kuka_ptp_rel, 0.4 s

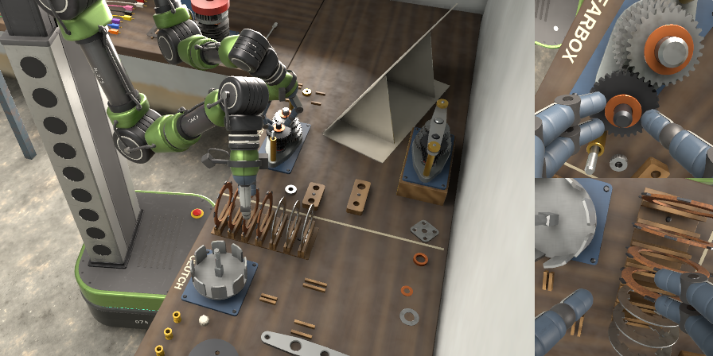R joints 20 8 125 -38 -108 -136, 429 -421 981, 0 -1 -100, -9 100 -1, 48, tips 0 -33 145, 12 32 147, -12 32 146. L joints -47 19 101 -34 -96 -130, 475 -105 933, 0 0 -100, 97 25 0, 28, tips 0 22 145, 12 -22 147, -12 -22 147. Torso joints 624. Base. Camera 548 -1189 1863, -7 69 -72, 100 9 -1

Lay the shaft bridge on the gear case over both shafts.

R: GRIP(48.3)
L: PTP_REL {A1 1.20, A2 0.16, A3 4.74, A4 0.04, A5 -3.80, A6 -2.53}
L: GRIP(39.5)
